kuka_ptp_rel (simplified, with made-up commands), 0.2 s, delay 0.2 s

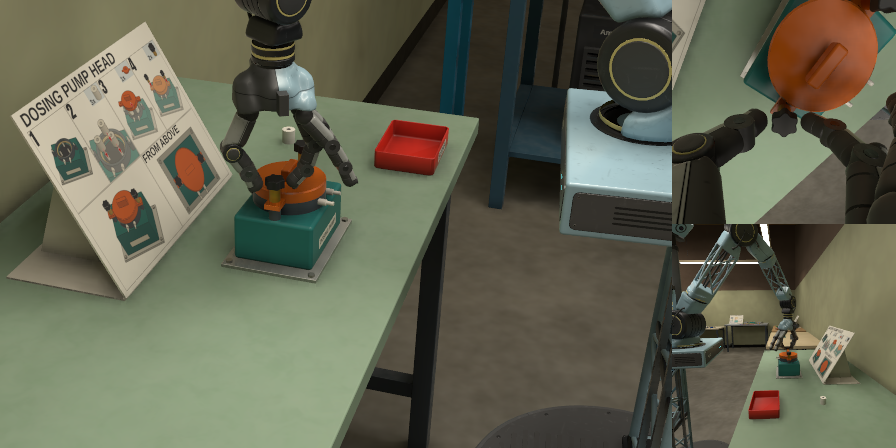R joints 23 34 54 118 -38 48 -154, 585 187 150, -1 0 -100, -89 -45 1, 34, tips 0 -30 175, 30 107 170, 0 28 178, -30 105 171. Torso joints 497. Camera 248 1566 856, 15 -86 -48, -98 -19 3

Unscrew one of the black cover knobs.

PTP_REL {A1 -4.01, A2 -2.22, A3 -5.22, A4 0.20, A5 3.83, A6 -1.60, A7 17.65}
GRIP(36.3)
SET_thumb({thumb_x 0.0, thumb_y -1.4, thumb_z 0.1})
SET_index({index_x 0.0, index_y 3.3, index_z -2.3})
SET_ring({ring_x 0.0, ring_y 3.0, ring_z -2.7})
